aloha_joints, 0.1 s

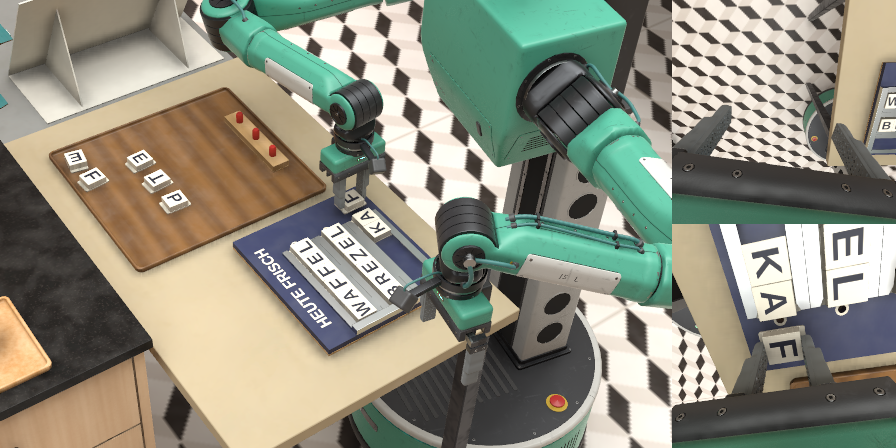R joints 76 17 -89 125 -103 95 6, 356 15 50, 0 0 -100, 98 20 0, 37. L joints 141 84 -123 107 100 -106 23, 453 530 252, -1 0 -100, 0 -100 0, 110. Torso joints 582. Base. Camera 1032 1350 1421, -32 -65 -69, -91 40 4
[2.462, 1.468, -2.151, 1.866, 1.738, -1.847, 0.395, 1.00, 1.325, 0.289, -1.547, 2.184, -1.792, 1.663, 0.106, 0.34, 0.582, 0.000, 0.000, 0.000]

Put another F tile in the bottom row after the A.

[2.462, 1.468, -2.151, 1.866, 1.738, -1.847, 0.395, 1.00, 1.311, 0.281, -1.561, 2.175, -1.815, 1.651, 0.106, 0.25, 0.582, 0.000, 0.000, 0.000]
